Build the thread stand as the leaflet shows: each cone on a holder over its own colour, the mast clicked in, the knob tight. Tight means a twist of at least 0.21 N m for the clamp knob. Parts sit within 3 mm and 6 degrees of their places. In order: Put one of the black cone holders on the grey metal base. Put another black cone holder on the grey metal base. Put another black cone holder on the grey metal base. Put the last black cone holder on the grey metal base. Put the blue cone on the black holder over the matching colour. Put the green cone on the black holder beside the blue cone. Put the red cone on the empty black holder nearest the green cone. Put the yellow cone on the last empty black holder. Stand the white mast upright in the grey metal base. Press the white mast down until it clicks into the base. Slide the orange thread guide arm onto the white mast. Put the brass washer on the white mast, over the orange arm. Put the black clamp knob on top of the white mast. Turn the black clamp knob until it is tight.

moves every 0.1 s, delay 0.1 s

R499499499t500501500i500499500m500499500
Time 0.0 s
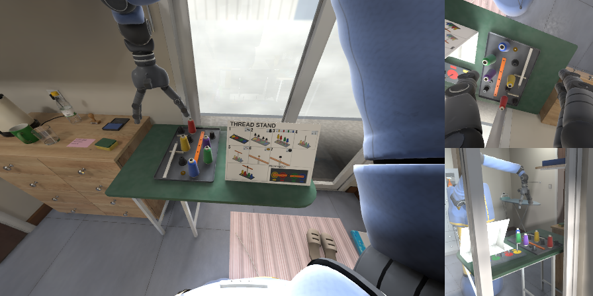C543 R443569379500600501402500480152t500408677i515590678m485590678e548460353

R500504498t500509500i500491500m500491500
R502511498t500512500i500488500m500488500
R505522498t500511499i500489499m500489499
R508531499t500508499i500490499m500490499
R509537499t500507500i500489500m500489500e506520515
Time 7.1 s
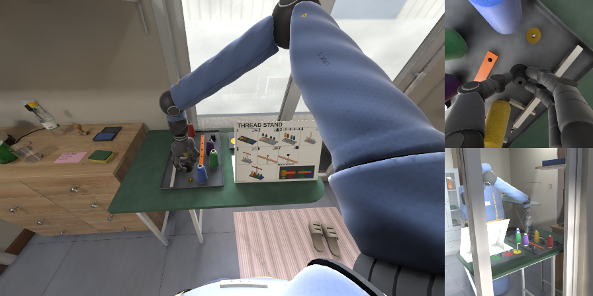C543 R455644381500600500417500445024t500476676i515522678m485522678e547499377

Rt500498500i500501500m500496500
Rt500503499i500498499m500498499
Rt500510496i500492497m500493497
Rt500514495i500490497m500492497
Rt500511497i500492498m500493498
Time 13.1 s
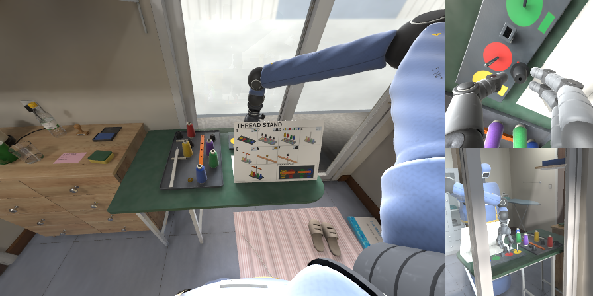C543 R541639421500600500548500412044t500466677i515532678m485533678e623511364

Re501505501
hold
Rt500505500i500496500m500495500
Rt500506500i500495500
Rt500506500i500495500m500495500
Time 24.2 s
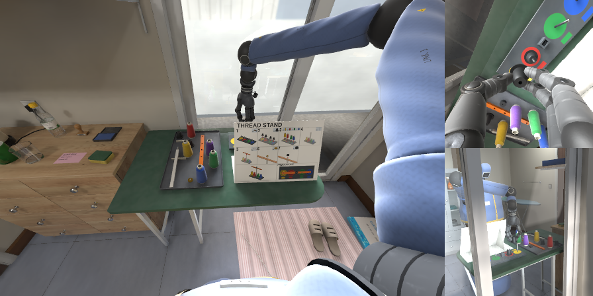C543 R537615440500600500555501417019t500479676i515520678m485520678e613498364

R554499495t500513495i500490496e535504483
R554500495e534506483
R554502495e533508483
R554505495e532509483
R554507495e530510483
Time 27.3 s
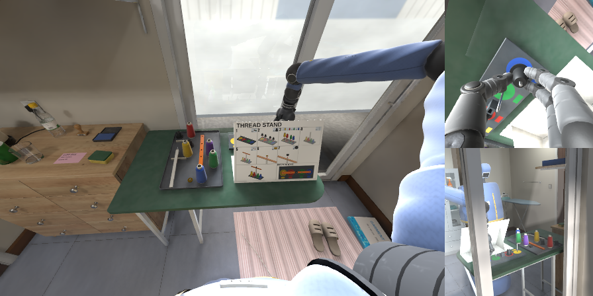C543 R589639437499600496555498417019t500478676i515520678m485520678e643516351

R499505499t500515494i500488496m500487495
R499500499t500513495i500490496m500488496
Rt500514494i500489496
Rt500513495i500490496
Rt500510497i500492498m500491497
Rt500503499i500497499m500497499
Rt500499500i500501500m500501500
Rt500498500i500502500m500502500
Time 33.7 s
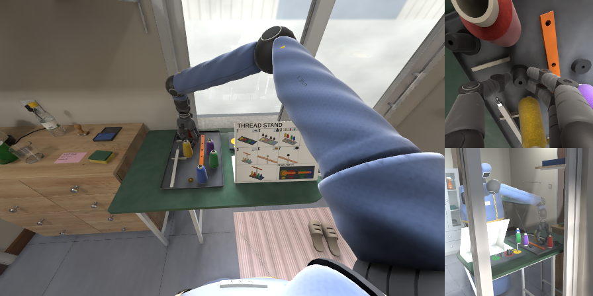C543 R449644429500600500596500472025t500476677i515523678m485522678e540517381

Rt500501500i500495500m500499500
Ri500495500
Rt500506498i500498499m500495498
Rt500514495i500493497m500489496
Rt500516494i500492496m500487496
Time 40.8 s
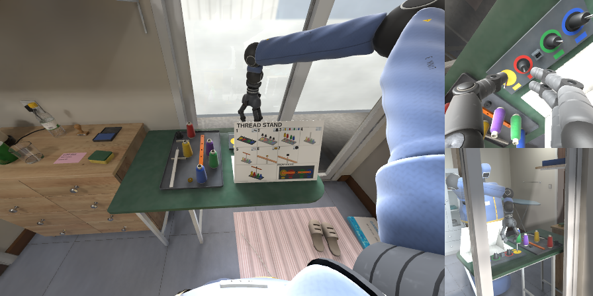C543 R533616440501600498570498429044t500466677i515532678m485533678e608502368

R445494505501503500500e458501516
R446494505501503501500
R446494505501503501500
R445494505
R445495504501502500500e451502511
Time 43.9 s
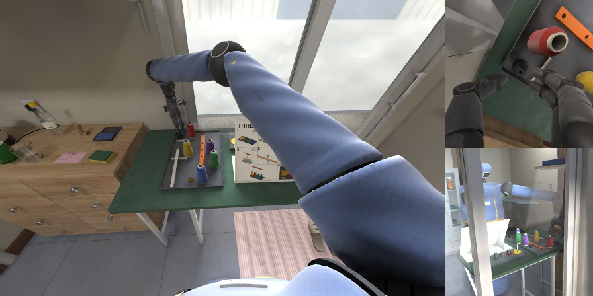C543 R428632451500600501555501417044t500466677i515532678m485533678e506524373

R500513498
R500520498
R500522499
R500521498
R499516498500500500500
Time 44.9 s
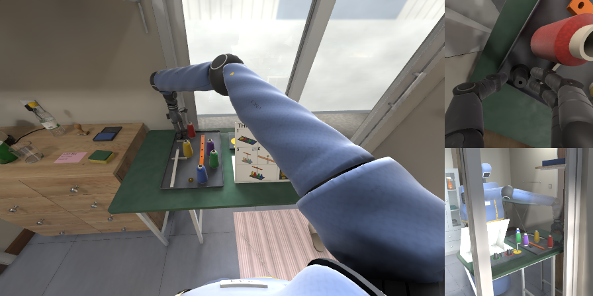C543 R428644451500600500555500417044t500466677i515532678m485533678e505532374

Rt500506500m500496500
Rt500506500i500495500m500496500
Rt500505500i500495500m500496500
Rt500505500i500495500m500496500
Rt500505500i500495500m500496500
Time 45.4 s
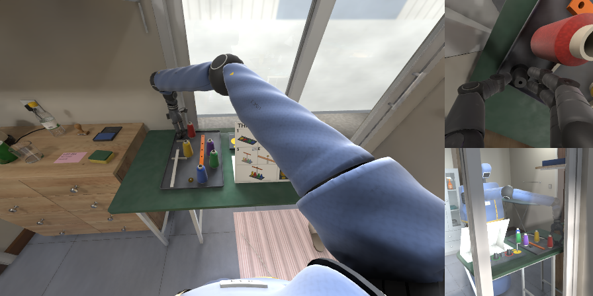C543 R428644451500600500555500417028t500475677i515525678m485526678e505532374

Rt500505500i500495500m500496500
Rt500501500i500500501m500496500
Ri500501500m500496501
Rm500499500
Rt500509497i500493498m500496499
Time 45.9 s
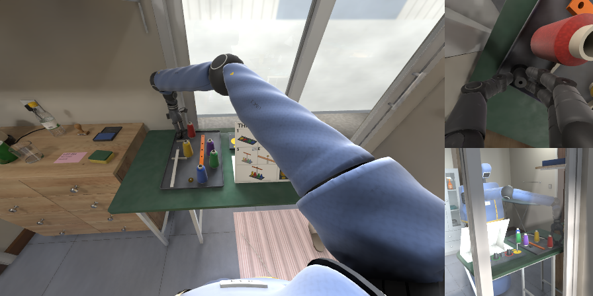C543 R428644451500600500555500417023t500477677i515523679m485522678e505532374

Rt500515494i500488496m500492496
Rt500511497i500491498m500495498
R500497498t500511496i500491497m500493497
R500487498t500513495i500489496m500491497
R501475498t500514495i500488496m500490497
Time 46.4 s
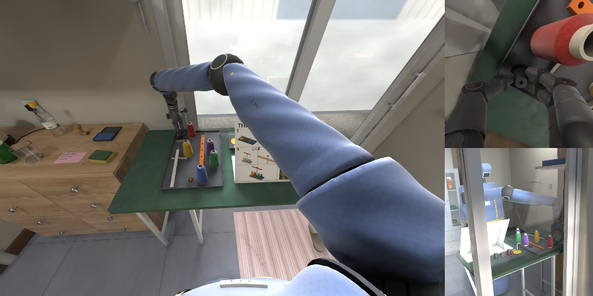C543 R428644451500600500555500417020t500480676i515522678m485522678e506531374

R506460495
R513452490i500488496e516467500
R523451485t500515494i500487496m500489496e530461502
R530456480t500517493i500485495m500487495
R536462478t500518492i500484494m500486495
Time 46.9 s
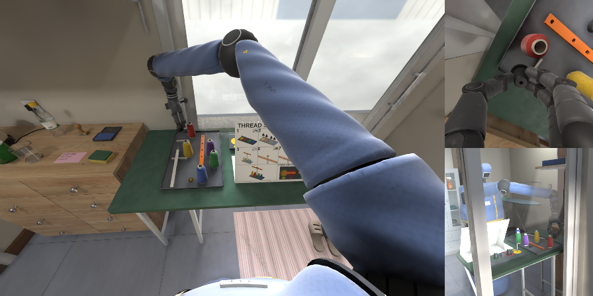C543 R435622447500600501555501417019t500480676i515522678m485521678e522511376

R539468477e546464499
R545479476e548469498
R550489476e553481500
R553498479e556492502
R554501483e554496501
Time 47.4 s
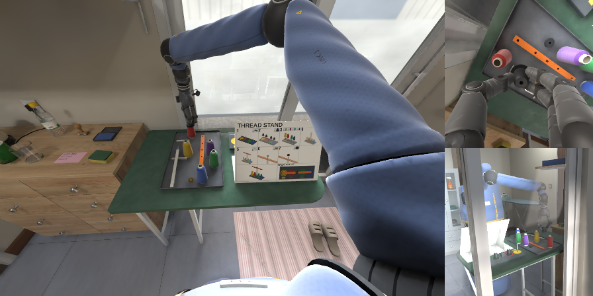C543 R459610435500600502555501417018t500481676i515522678m485521677e552496376

R555503487e552499499
R555503490e550500497
R555503493e547501496
R556503496e546502494
R555505501e542505494
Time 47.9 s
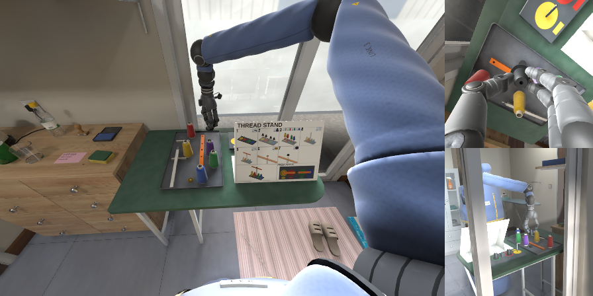C543 R488613430499600501555501417018t500481676i515522678m485521677e580495373

R554508504e539507494
R552511507e539515496
R550514509
R541513508
R528508505
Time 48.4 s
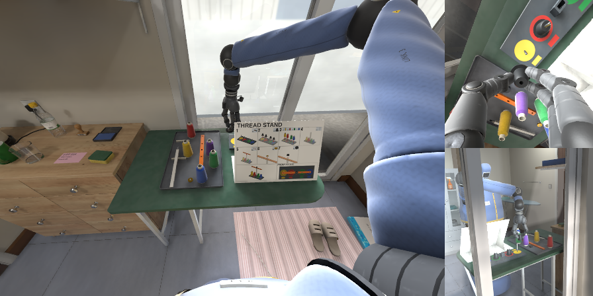C543 R516619434499600500555501417018t500481676i515522678m485521677e601501370

R513503502
hold
hold
hold
hold
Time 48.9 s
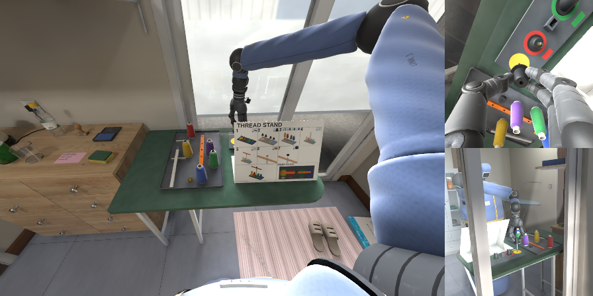C543 R522621436500600500555500417018t500481676i515522678m485521677e603501370

R500498499
R500497500
hold
hold
R499499498
hold
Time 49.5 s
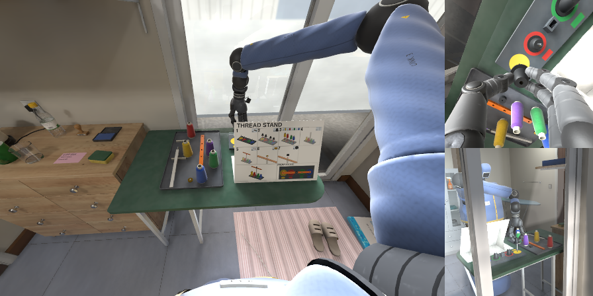C543 R522621436500600500555500417018t500481676i515522678m485521677e603501370

R499500500500500499500
R499502502499500498500
R498504502499500498500
R498506500
R500511499
R500518498
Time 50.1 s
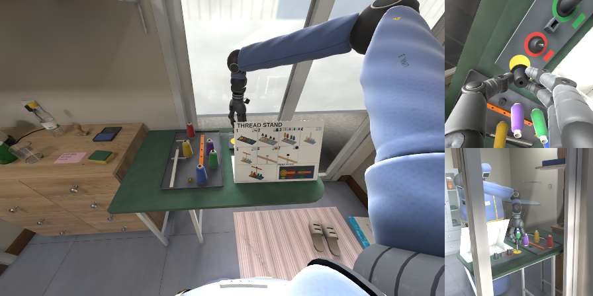C543 R522623437502600499555498417018t500481676i515522678m485521677e600503371

R500526499
R500532499
R500530499
R499521499e497513505
R499511498
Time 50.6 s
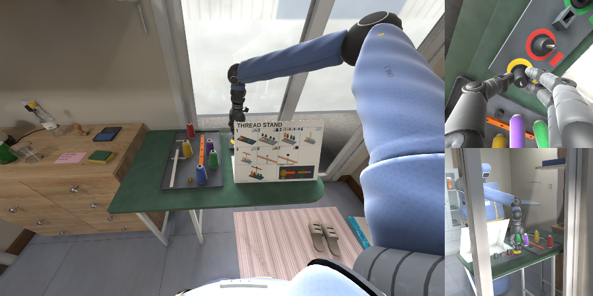C543 R522639437502600499555498417018t500481676i515522678m485521677e599511374

R499503498
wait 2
Rt500509497i500492498m500493498
Rt500501500i500499500m500499500
Rt500499500i500501500m500501500
Rt500498500i500503500m500503500
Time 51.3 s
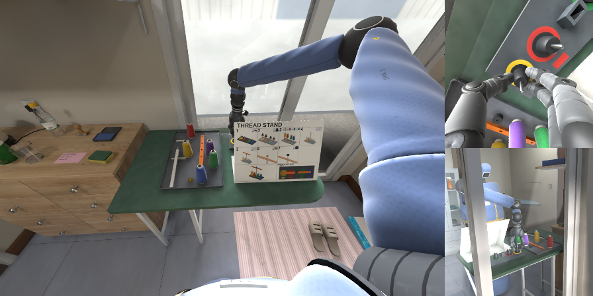C543 R522641437502600499555498417022t500479677i515523678m485523678e599512375

Rt500497500i500504500m500504500
Rt500490500i500508500m500508500
Rt500488500i500509500m500510500
Ri500506500m500506500
hold
hold
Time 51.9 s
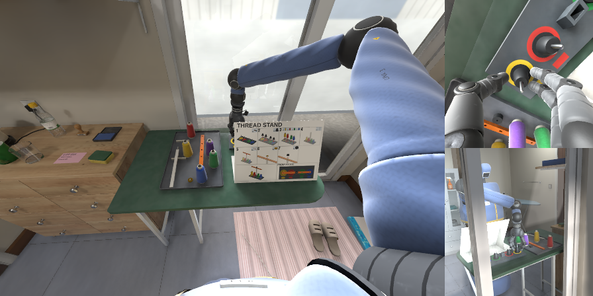C543 R522641437502600499555498417044t500467677i515533678m485532678e599512375

R499493499
R498483498
R491472493t500492500i500508500m500508500
R480464486
R470463479
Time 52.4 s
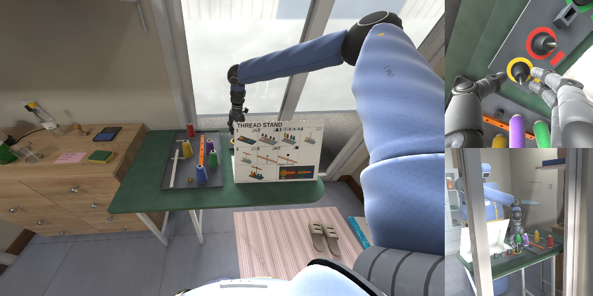C543 R519633435502600500555499417051t500462677i515536679m485536678e598507373

R463468475500500500500e483483499
R461473472e481485500
R462475469e482487500
R464477466e485489500
R465479463e486490500
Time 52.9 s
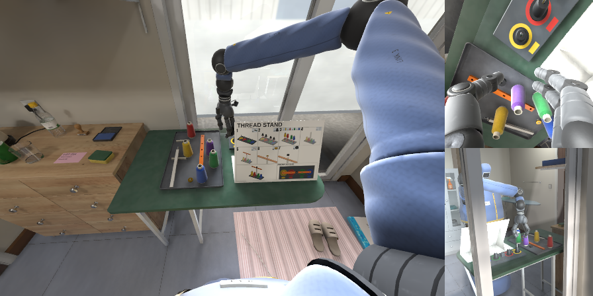C543 R501617421502600500555499417060t500458677i515540678m485540678e590497372

R467482460e487491500
R469487457499500501500e488494500
R472494454
R476498452
R480501449
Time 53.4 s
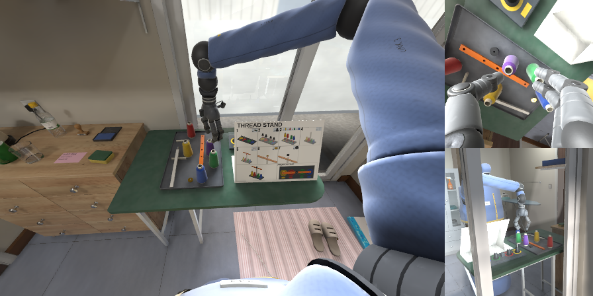C543 R485611398501600500555500417060t500458677i515540678m485540678e584493372

R483503447e493501502
R487505447500500501500e494501502
R488505447e493502503
R490504453e492503503
R492503464
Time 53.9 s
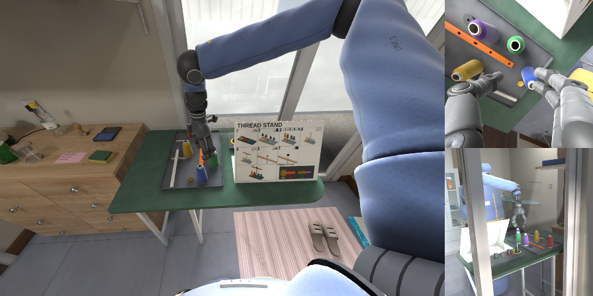C543 R477614371500600501555501417060t500458677i515540678m485540678e579493373

R495501477
hold
R499499498
hold
hold
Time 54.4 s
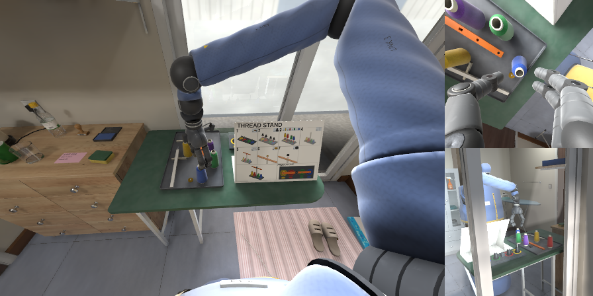C543 R476615364500600501555500417060t500458677i515540678m485540678e577493373

R499508498
R498518499
R498527499
R499530499e496521509
R500527499e497518507
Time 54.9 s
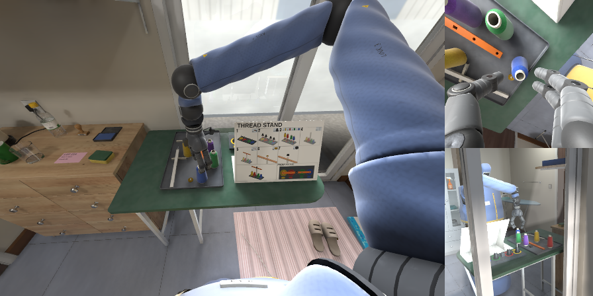C543 R475624364500600500555500417060t500458677i515540678m485540678e575500377

R499520499e497513505
R499510499e500509503
hold
hold
Rt500504500i500495500m500496500
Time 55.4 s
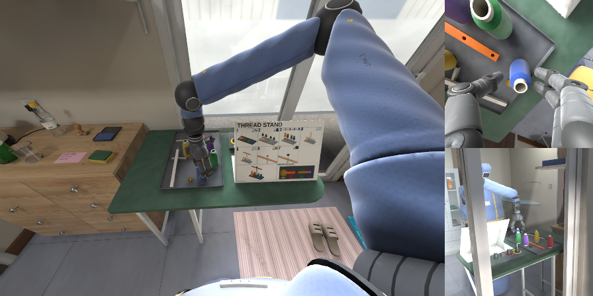C543 R476631364500600500555500417060t500458677i515540678m485540678e574503378

Rt500505500i500494500m500495500
Rt500505500
Rt500505500i500494500m500495500
Rt500505500i500494500m500495500
Rt500505500i500494500m500495500
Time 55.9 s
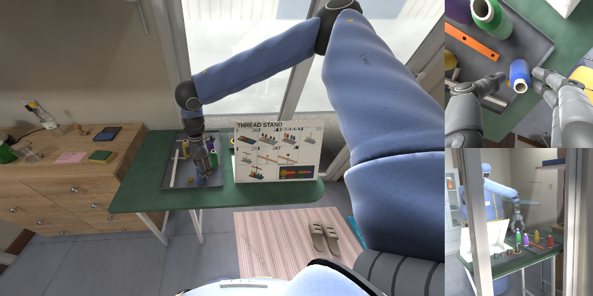C543 R476631364500600500555500417047t500464677i515533679m485534678e574503378

Rt500505500i500494500m500495500
Rt500505500i500494500m500495500
Rt500505500i500494499m500495500
Rt500501500i500499499m500499500
Rt500505498i500495498m500497499
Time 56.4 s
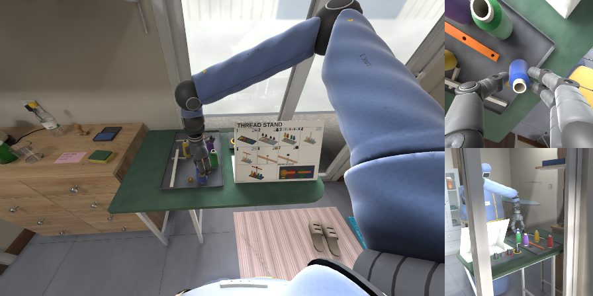C543 R476631364500600500555500417036t500469677i515527679m485529678e574503378

Rt500511496i500491497m500493498
R499497499t500515495i500488497m500490497
R499488500m500490497
R500476503
R503463512m500490497
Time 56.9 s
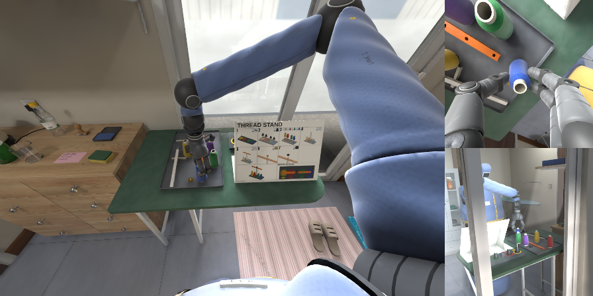C543 R476626364500600500555500417034t500471676i515526678m485528678e575501376

R504455523e517475488
R506454532e517475487
R507458537e515480488
R508461540e509473485
R509463541e504466482
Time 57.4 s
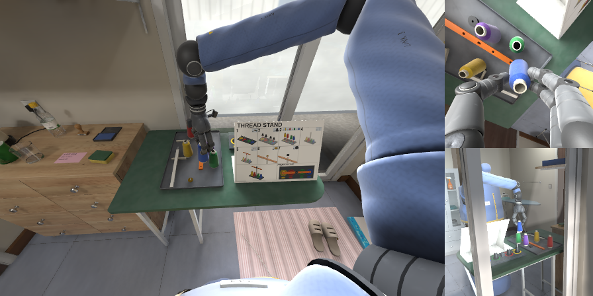C543 R479604382500600500555500417034t500471676i515526678m485528678e583487369

R512469544e505476486
R516479547e507491493
R521489550e507500498
R524495551e506503501
R527498548e507506502
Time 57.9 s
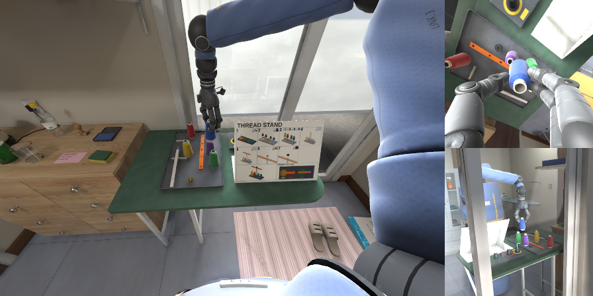C543 R489594408500600499555499417034t500471676i515526678m485528678e586481365

R530499546e508507502
R534501542e510507501
R537501540e512508501
R542502536e515508500
R545503531e517507499
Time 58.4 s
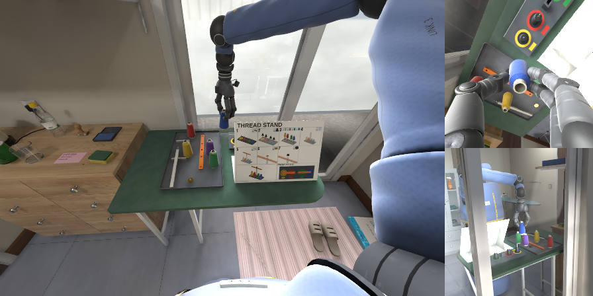C543 R508595431500600499555499417034t500471676i515526678m485528678e592484365

R548502526e521507497
R551502521e524508496
R553503516e526507494
R553502512e530511494
R555502506
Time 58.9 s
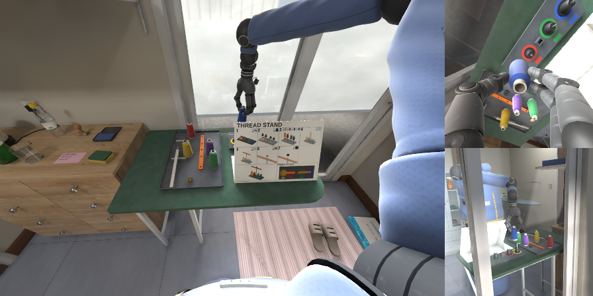C543 R535598443500600500555500417034t500471676i515526678m485528678e607487362

R556503502
R556502498
R555502495
R554502492
R554501490e533506481
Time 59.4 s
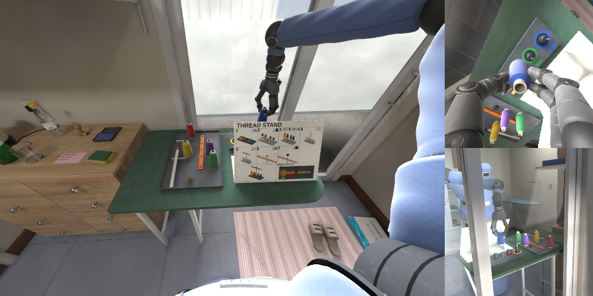C543 R566600442499600500555500417034t500471676i515526678m485528678e626491353

R554502488e532505480
R551502488e530507481
R537508490e522510488
R521513493
R507509497
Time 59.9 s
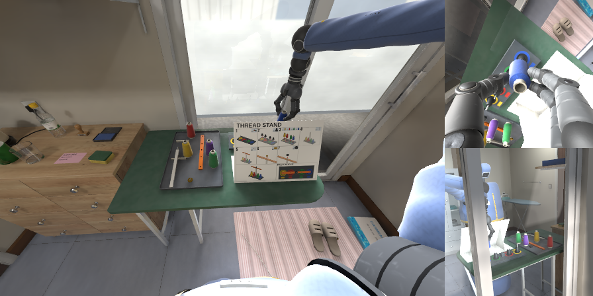C543 R588604438499600500555500417034t500471676i515526678m485528678e640494345

hold
hold
hold
R501506496
R502516495499500500500
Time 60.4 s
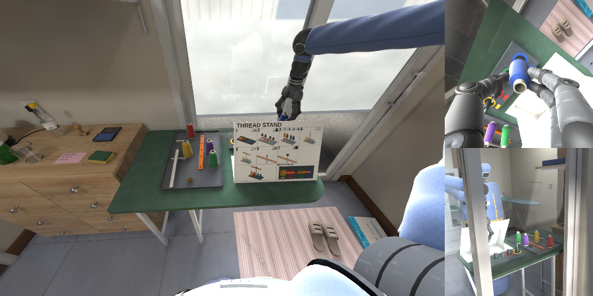C543 R589606437500600500555500417034t500471676i515526678m485528678e642495345

R501524496
R500527498
R499528499
R499527499e504525508
R499521499e505525507
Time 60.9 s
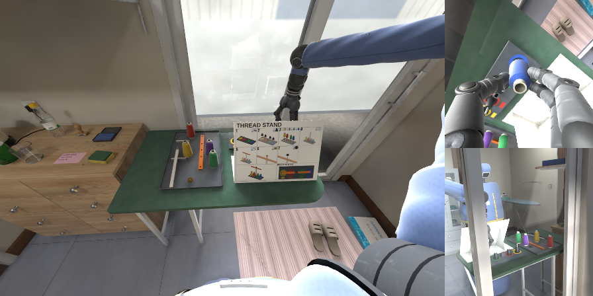C543 R589621437500600499555499417034t500471676i515526678m485528678e643504347

R500515498e502516505
R499506498e500507503
R499500498
hold
hold
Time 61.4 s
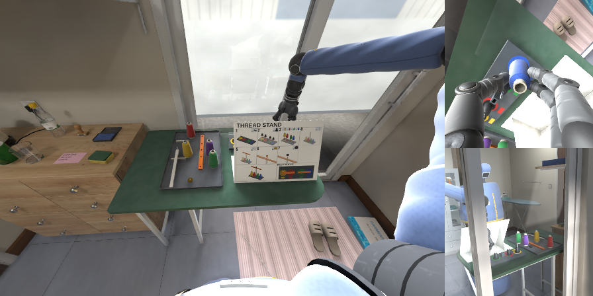C543 R589626437500600499555499417034t500471676i515526678m485528678e644507348

Rt500510497i500492498m500492498
Rt500503499i500497499m500497499
Rt500499500i500501500m500501500
Rt500498500i500502500m500502500
Rt500497500i500503500m500503500
Rt500496500i500504500m500504500
Rt500489500i500513500m500511500
Rt500491500i500511500m500509500
hold
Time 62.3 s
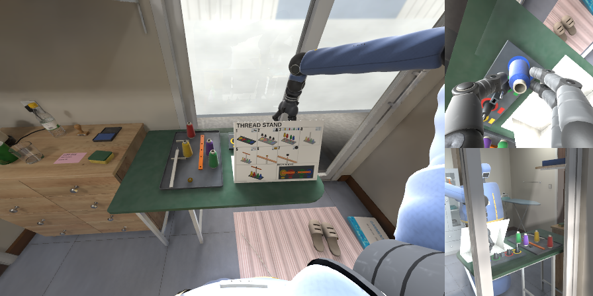C543 R590626437500600499555499417052t500462676i515535678m485536678e644507348

hold
R499496499
R499487499
R496477501
R485468505
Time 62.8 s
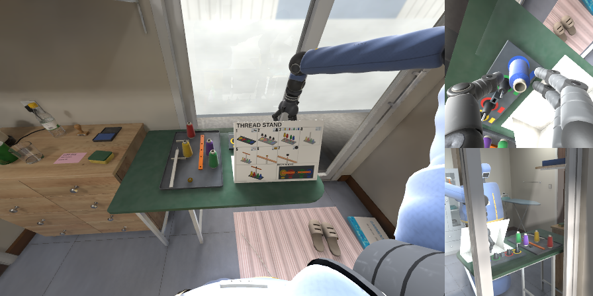C543 R589623437500600499555499417060t500458676i515540678m485540678e644506347

R472465511
R460472517
R453481519e459489525
R451488520e457492526
R450489518e458496525
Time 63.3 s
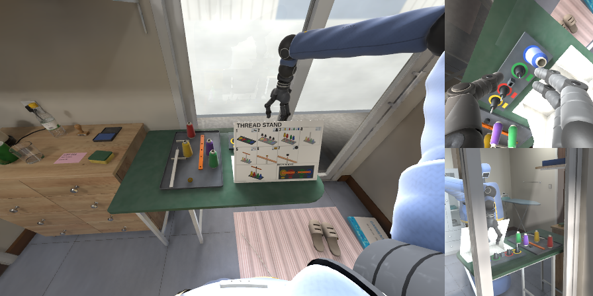C543 R571609445500600499555499417060t500458676i515541678m485540678e626498357

R448492514e460500523
R447496510e461502521
R446499506e462502519
R445500502501500500500
R446500496
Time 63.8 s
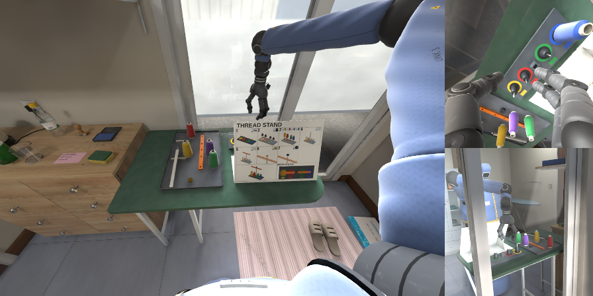C543 R543608451500600499555499417060t500458676i515541678m485540678e605497367

R446500490
R449500483
R451501477e480501507
R454501469e486500504
R458501463e490501503
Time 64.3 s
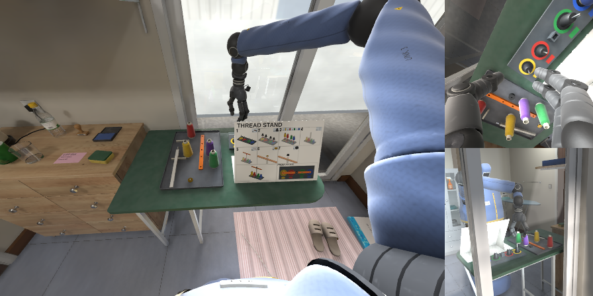C543 R516609443501600500555499417060t500458676i515541678m485540678e593497371

R464502458e494502502
R468501455e497501501
R472501453e500501501
R475502451e501502501
R478504449e501503501
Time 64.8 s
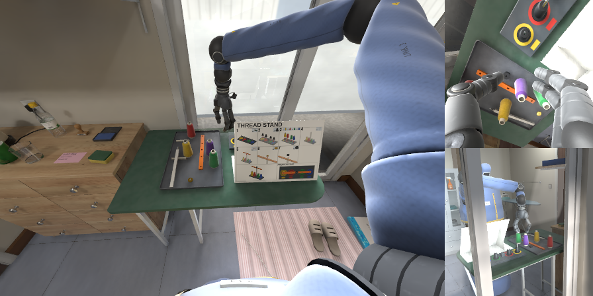C543 R499610420500600500555500417060t500458676i515541678m485540678e592496371

R481505448e501503501
R484505447e501503501
R487506450e502503501
R490505460
R492503470
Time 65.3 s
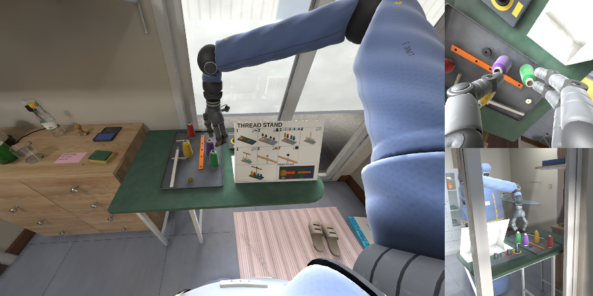C543 R491614394500600501555500417060t500458676i515541678m485540678e591496371

R496502484
R498500494
hold
hold
R500507499
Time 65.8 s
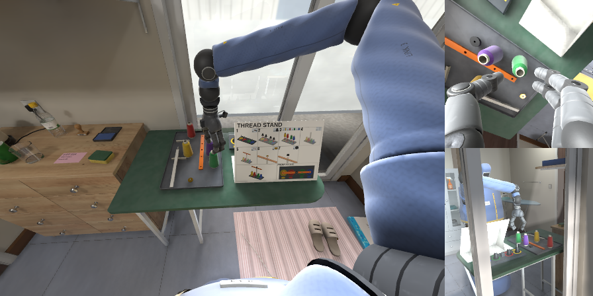C543 R489615388500600500555500417060t500458676i515541678m485540678e591496372

R500517499
R500527499
R499531498
R499527498e498517507
R499519498e499510504
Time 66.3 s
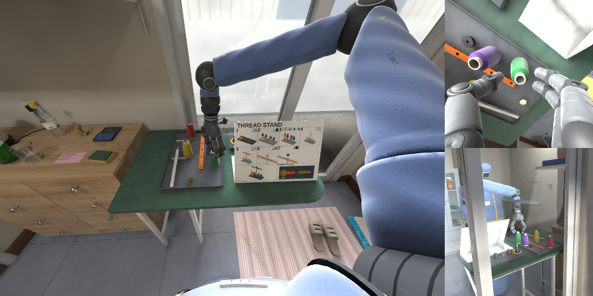C543 R489627388500600499555499417060t500458676i515541678m485540678e589504375

R500508499e501507502
R500502498
hold
R499499499t500504500i500495499m500496500
Rt500505500m500495500
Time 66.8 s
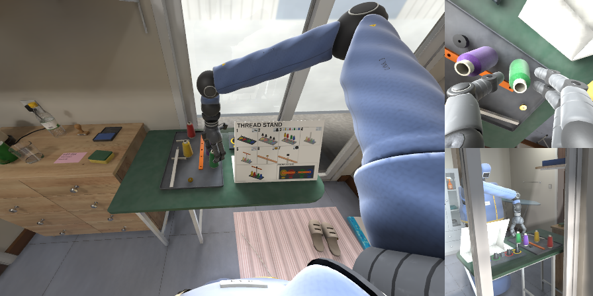C543 R489631388500600500555500417060t500458676i515540678m485540678e589506376

Ri500495500
Rt500505500i500496500m500495500
R499499499501500500500t500505500i500496500m500495500
Ri500495500m500495500
Rt500504500m500495500
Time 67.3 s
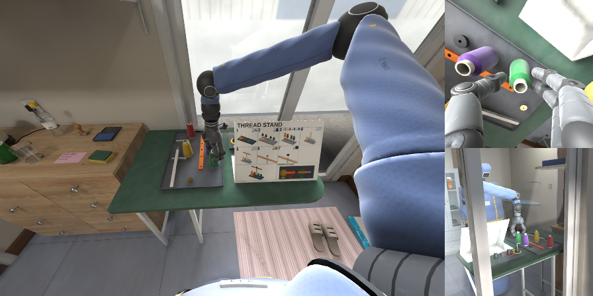C543 R489631388500600500555500417045t500466676i515533678m485533678e589506376

Rt500504500i500496500m500495500
Rt500504500i500496500m500495500
Rt500504500i500496500m500495500
Rt500499500i500496500m500501500
Rt500499500i500496500m500501500
